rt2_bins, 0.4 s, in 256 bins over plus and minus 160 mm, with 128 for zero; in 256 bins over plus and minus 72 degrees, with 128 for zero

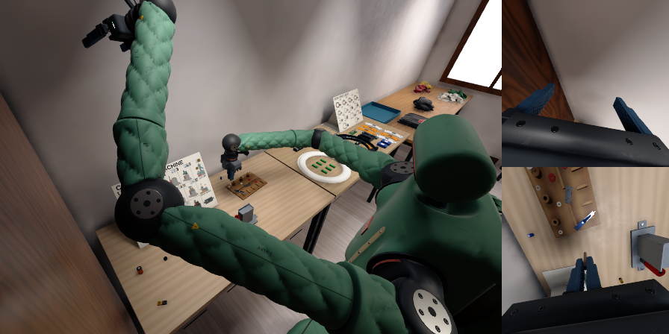R 784 -256 154, 1 0 -100, -94 34 -1, 6. L 1008 75 790, 87 18 -47, 7 -97 -24, 110. Base. Camera 297 570 950, 33 -73 -60, -89 -46 6

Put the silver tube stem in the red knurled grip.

0 89 198 134 128 129 128 255 128 128 128 128 128 128 0 128 128 128
